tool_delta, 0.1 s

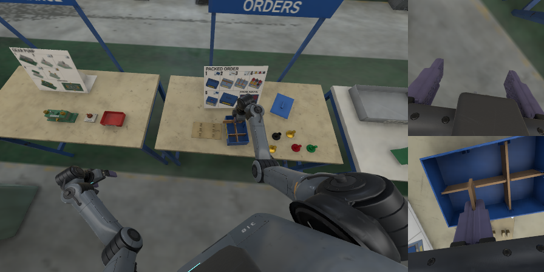R 217 805 421, 0 100 0, 3 0 -100, 3. L -547 790 48, 0 100 0, 86 0 51, 94. Base. Camera 925, 0 93 36, 100 0 0

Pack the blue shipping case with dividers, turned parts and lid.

R529497505500500499497 L500500500 B500500500
